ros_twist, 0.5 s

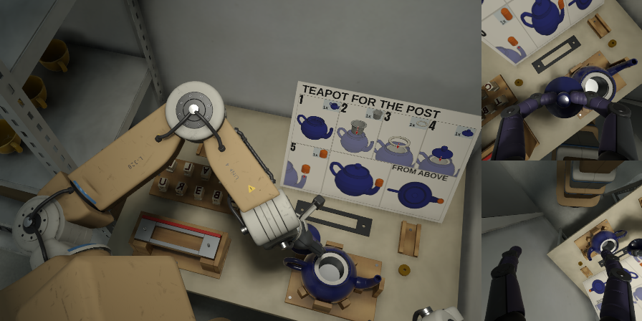R 369 -180 1125, 0 0 -100, 0 100 0, 126, tips 0 -74 146, 0 74 147. L 433 120 971, 42 5 -91, 11 -99 0, 16, tips 0 19 130, 0 -14 131. Base. Camera 146 -128 1954, 24 42 -87, 83 -56 -4

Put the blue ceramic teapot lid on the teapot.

right_twist: {linear: {x: 0.001, y: -0.001, z: 0.000}, angular: {x: 0.00, y: 0.00, z: 0.00}}
right_gripper: {position: 0.126}
right_thumb: {thumb_x: 0.000, thumb_y: 0.000, thumb_z: 0.000}
right_index: {index_x: 0.000, index_y: 0.000, index_z: 0.000}
left_twist: {linear: {x: -0.012, y: -0.087, z: -0.038}, angular: {x: 0.00, y: 0.00, z: -0.36}}
left_gripper: {position: 0.001}
left_thumb: {thumb_x: 0.000, thumb_y: 0.000, thumb_z: 0.000}
left_index: {index_x: 0.000, index_y: 0.000, index_z: 0.000}
cmd_vel: {linear: {x: 0.000, y: 0.000}, angular: {z: 0.000}}
